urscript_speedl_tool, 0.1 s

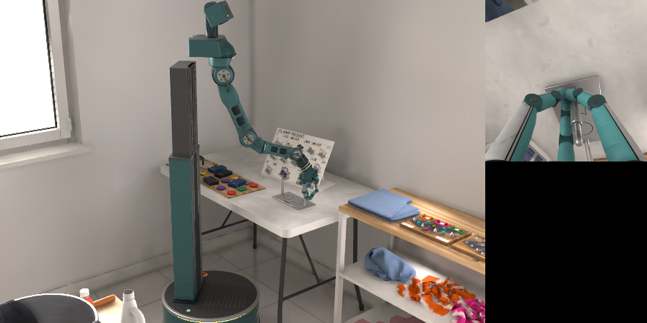R 337 1229 3060, 1 100 0, -99 1 17, 0, tips 0 -8 153, 6 3 153, -6 3 153. Base. Camera 1288, 0 32 95, 100 0 0

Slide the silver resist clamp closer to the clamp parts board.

speedl(in_tool([0.020, 0.093, 0.000, 0.00, 0.01, -0.24]), a=5)
rq_move(255)
set_thumb([0.000, 0.000, 0.000])
set_index([0.000, 0.000, 0.000])
set_middle([0.000, 0.000, 0.000])
set_base([0.000, 0.000, 0.00])
